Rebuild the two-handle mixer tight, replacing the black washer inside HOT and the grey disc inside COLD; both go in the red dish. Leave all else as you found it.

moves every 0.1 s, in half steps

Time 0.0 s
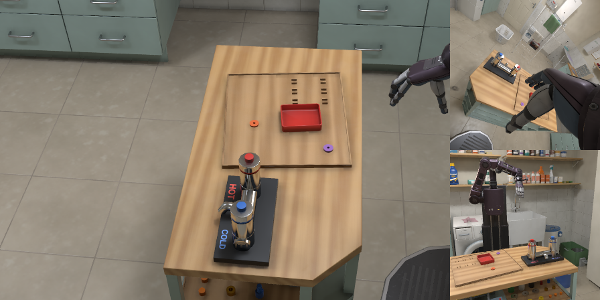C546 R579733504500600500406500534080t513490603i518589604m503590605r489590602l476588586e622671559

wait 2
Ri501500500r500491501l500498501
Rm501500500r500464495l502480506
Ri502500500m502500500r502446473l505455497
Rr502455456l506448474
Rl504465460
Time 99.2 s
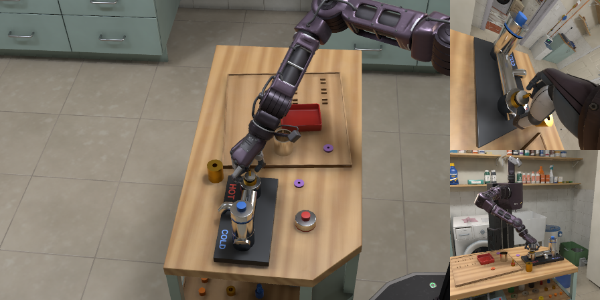C546 R493812532500600500420500439024t513514590i513565592m505536562r492534555l482533550e547733590

hold
hold
Rt501504500i501495500
hold
Ri501495500
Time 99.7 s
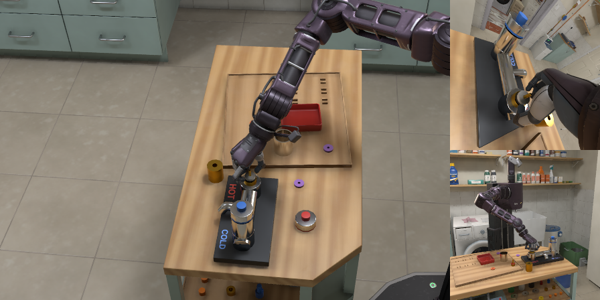C546 R493812531500600500420500439020t513516590i514562592m505536562r492534555l482533550e547734590

Ri500495500
Rt500502500i500495500
Rt500498500i500495500
Rt500496500i501495500
Rt501500500i500499499
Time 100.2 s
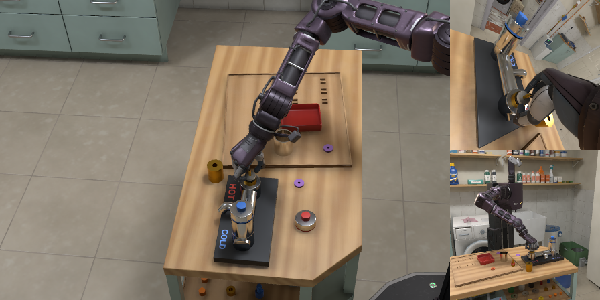C546 R493812531500600500420500439017t514516590i514555592m505536562r492534555l482533550e547734590

Rt501505499i501497498m500500499r500500499l501500499
Rt501507499i501496497m500500497r500500497l501500498
Rt500505499
R502498498t500504499i501495498m500500497l501500498
R502492498m500500497r500500498l500500498
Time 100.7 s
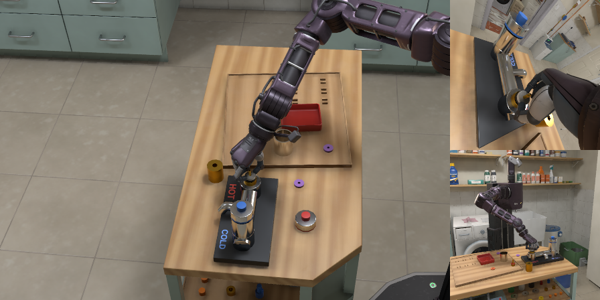C546 R493812531500600500420500439012t514521590i515555591m505536559r492534553l483533547e547734590

R502482498t500504499i500494499r500500498
R502474500m500500497r500500498l500500498
R502470500r499500498
R504466498500496500500i501494498m500500498r499500498l500501498
R507464495500490500500m500500498r500500498
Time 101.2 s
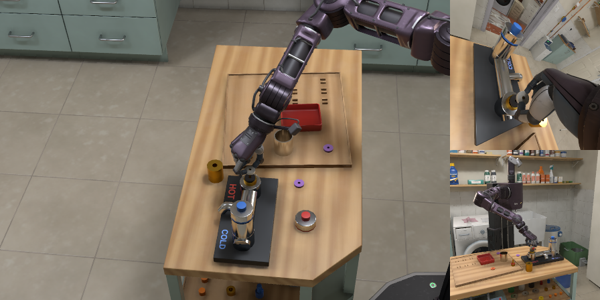C546 R493805531500600500421500438011t514522591i515554592m505537555r492534550l482533545e549731592

R519464492500482500500e507476511
R537474487502476500500
R556486479500472500500m500501499r500501499l500501499
R571498475500466500500
R575512472500462500500
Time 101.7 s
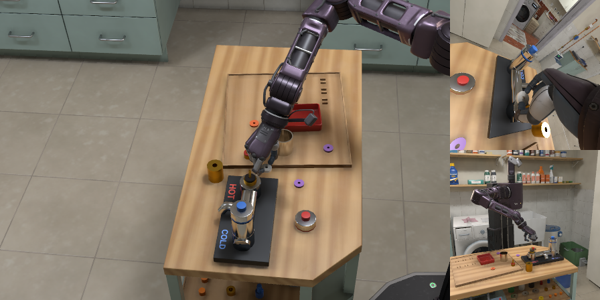C546 R505801527499600500438500422011t514522591i515554592m505537553r492535548l482535543e551728595

R571530473500460498500
R561552476500464498500t500504498r499501499
R544572482500472500500
R527584491500482500500
R517588494
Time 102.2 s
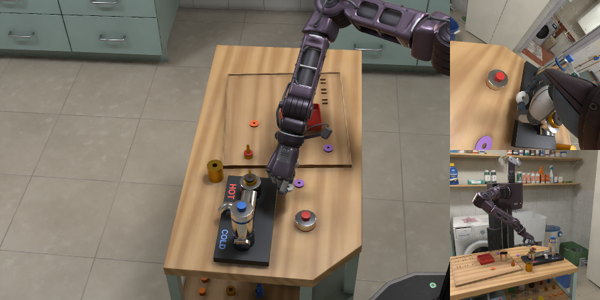C546 R516815523500600500458500409011t514522591i515554592m505538553r491535547l482535543e549733593

R511578495
R506558497
R502534498
R502514498
R502502498
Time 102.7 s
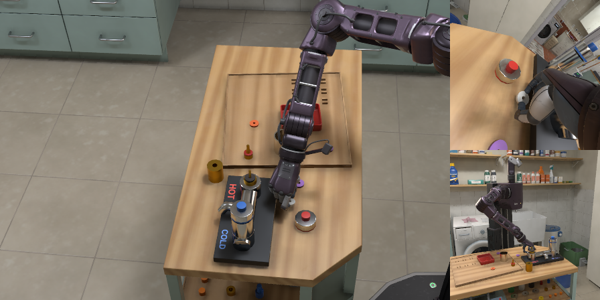C546 R517828523500600500459500409011t514522591i515554592m505538553r491535547l482535543e547740589

hold
hold
R502508500
R502516500
R502518498
R502516498
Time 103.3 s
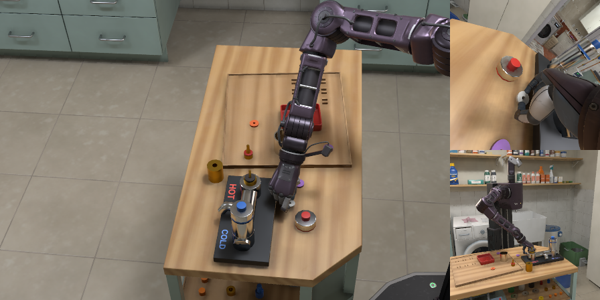C546 R517830523500600500459500409011t514522591i515554592m505538553r491535547l482535543e547741588

hold
hold
hold
R502502498t500502499i500497499
Rt500499500i500499500
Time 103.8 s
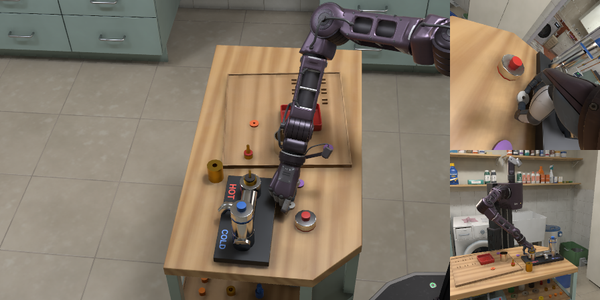C546 R517831523500600500459500409011t514522591i515554592m505538553r491535547l482535543e547742588

Rt500498500i500502500
Rt500495501i500504500
Rt499490501i499511499m500499502r500500501l500500501
Rt499492500m500500505r501498503l500499503
Rt499496499i499506499m500499506r500499505l500499502
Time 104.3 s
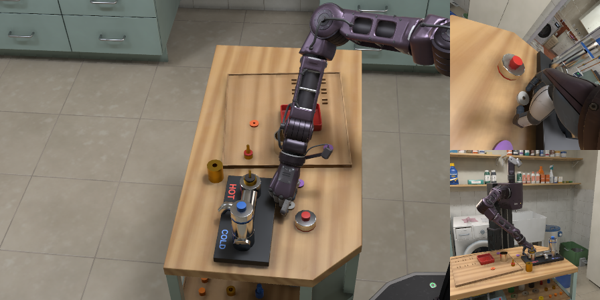C546 R517832523500600500459500409024t513513592i514563591m505537555r491535548l482535544e547742588

Rt500500499m500499506r500499503l501498504
R502488498m500500505l500500503
R502468498t500501500r500500502
R500444500l500500502
R500422500
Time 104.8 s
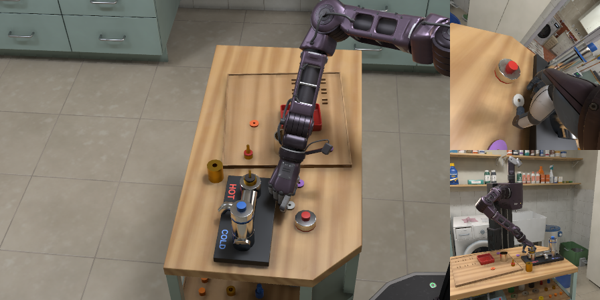C546 R516826523500600500459500409024t513514591i513565591m505537562r491534553l481534548e547739589

R496412501500502500500r500500502
R490410503500508500500l501500501
R481422506500516500500r500500502
R467432510500528500500
R453448514502536500500
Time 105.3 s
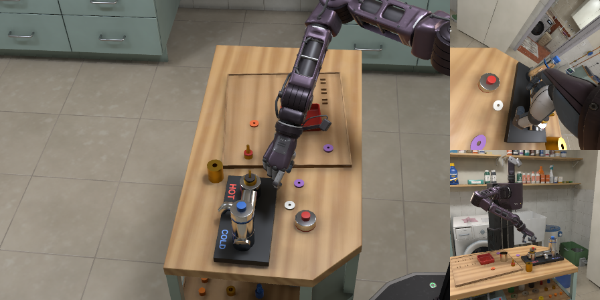C546 R512806524500600500449500414024t513514591i513565591m505537562r492534555l482533550e552730596

R442466519502538500500
R434482522500538500500
R432494523500536500500
R440500520500532500500
R451500514500526502500
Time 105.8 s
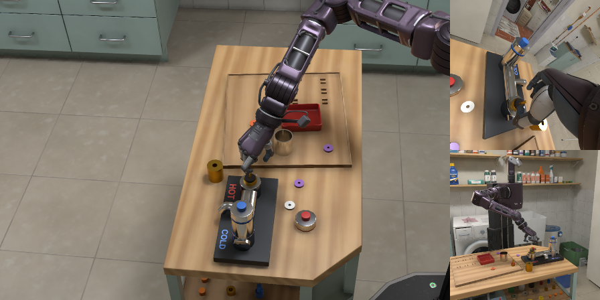C546 R497802530501600500426500433024t513514591i513565591m505537562r492534555l482533550e551730594

R471500510500518502500
R488498503
hold
hold
hold
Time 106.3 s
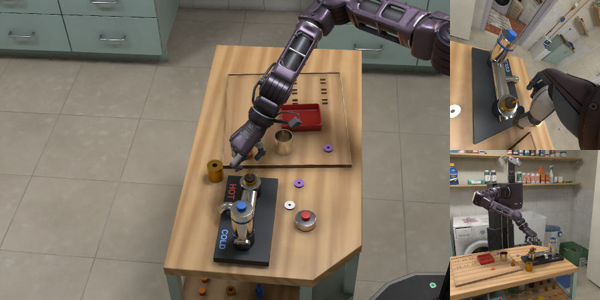C546 R493802531500600500420500439024t513514591i513565591m505537562r492534555l482533550e550730593

R502516498
R500532498
R500544500
R502544498
R504540498e488510485
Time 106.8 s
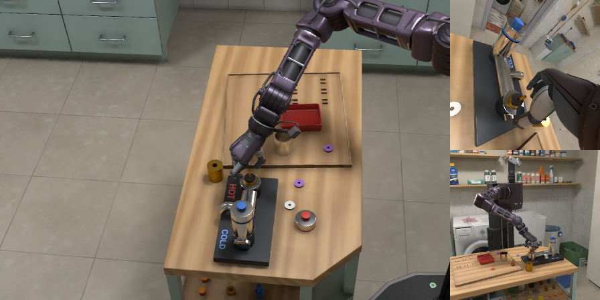C546 R493810531500600500421500439024t513514591i513565591m505537562r492534555l482533550e548733591

R504532498e490510487
R502516500500500500500
R502506500
hold
hold
Rt501505500i501495501
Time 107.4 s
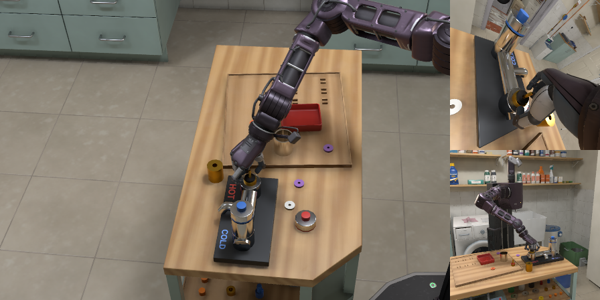C546 R493813532500600500421500439024t513514591i513565591m505537562r492534555l482533550e547734590

hold
R502498498
Ri500495500
Ri500495500
R502500498t500502500i500495500
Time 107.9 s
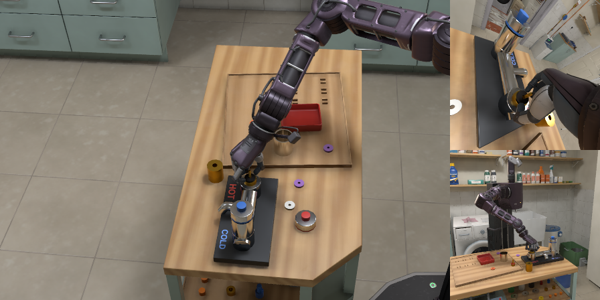C546 R493813532500600500420500439015t514519591i514558592m505537562r492534555l482533550e547734590

Rt500503500i501495500
Rt501504500i501495500
Rt500499499i500499499
Rt500502498i500497498m500500499r500500499
R502498498t500503498i501496497m500500497r500500497l500500498
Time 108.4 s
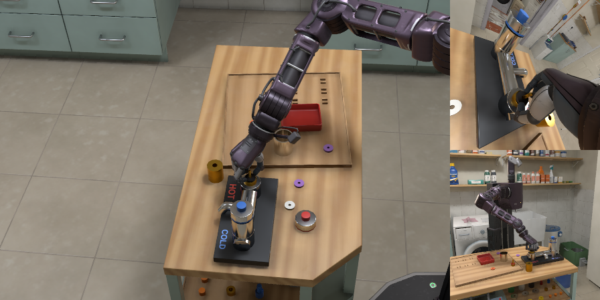C546 R493813531500600500420500439013t514520591i515555592m505537562r492534555l482533550e547734590

R502488498i501496498
R502476498t500503500i501496499m500500497l500500498
R504470498t500504499i500495499m500500497r500500498l500500498
R504470498i501494498r500500498
R502468498500502500500t501505498m500500497r500500498l501500498
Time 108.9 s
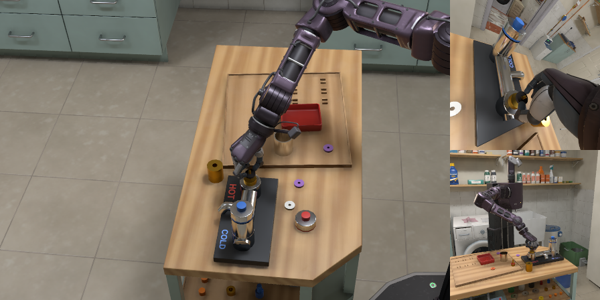C546 R493808531500600500420500439011t514522591i515554592m505537557r492534552l482533547e548732591

R502466502500504500500
R509466511500510500500m500500498r500500498l501501498
R518470528500516500500m500500498
R526480547500522500500
R534494564500526500500m500501498r500501498l500500498
